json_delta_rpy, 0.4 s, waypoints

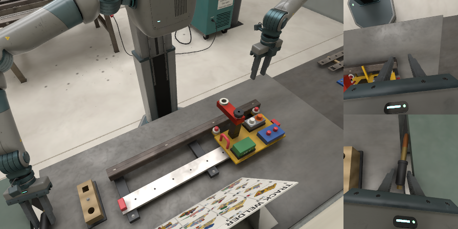R 489 -774 22, 50 -12 -86, -23 -97 0, 43. L 424 282 178, 0 0 -100, 4 100 0, 50. Base. Camera 926 -448 835, -58 30 -76, 51 86 -5

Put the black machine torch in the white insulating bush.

{"right": {"position": {"x": 0.0, "y": 0.0, "z": -2.0}, "rotation": {"roll": 0.2, "pitch": 0.0, "yaw": -0.1}}, "left": {"position": {"x": -0.3, "y": 0.4, "z": 0.0}, "rotation": {"roll": 0.4, "pitch": 0.5, "yaw": -0.5}}, "base": {"forward": 0.1, "left": 0.1, "turn_left": 0.0}}
